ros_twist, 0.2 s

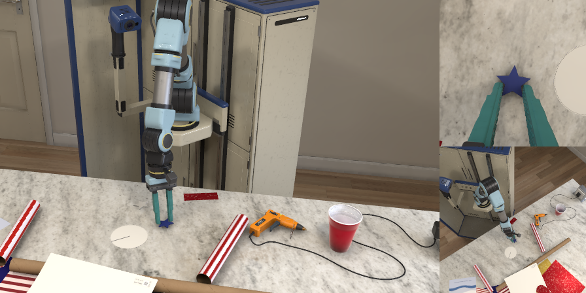R 498 -418 19, 21 -6 -98, -25 -97 0, 27. Camera 1565 -1112 966, -67 56 -48, 62 78 4

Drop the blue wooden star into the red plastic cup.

twist: {linear: {x: 0.049, y: 0.045, z: 0.126}, angular: {x: -0.03, y: -0.16, z: 0.08}}
gripper: {position: 0.021}
